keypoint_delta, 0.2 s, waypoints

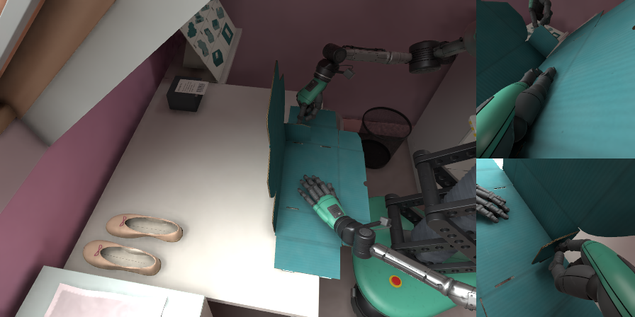R 242 765 774, 21 96 -19, -91 12 -40, 0, tips 33 78 95, 28 109 122, 5 40 64, -10 38 59, -22 38 54. L 245 896 501, -20 89 42, 36 46 -81, 30, tips 55 -104 74, 27 -144 94, 4 -155 100, -18 -146 94, -40 -124 84. Base. Camera 1539, -1 78 62, 100 2 0

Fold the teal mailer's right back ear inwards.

R487506460480508523482506520t500500500i500501500m500500500r500500500l500500500 L499512501501499496504506490t501501502i500502502m499506507r500501501l500501501 B500500500
